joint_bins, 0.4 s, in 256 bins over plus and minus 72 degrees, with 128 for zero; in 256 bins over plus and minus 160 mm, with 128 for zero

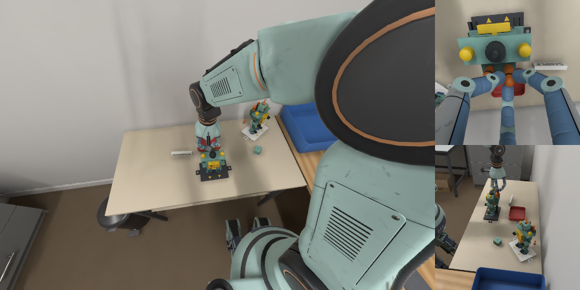R joints -30 13 111 -3 47 -28, 363 223 198, -1 4 -100, 50 87 3, 11, tips 0 -12 146, 14 8 147, -11 7 146. Torso joints 251. Base. Camera 43 206 705, 53 -3 -85, -6 -100 0

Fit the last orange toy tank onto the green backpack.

128 130 129 128 126 128 0 128 128 128 128 128 128 128 128 128 128 128 128 128
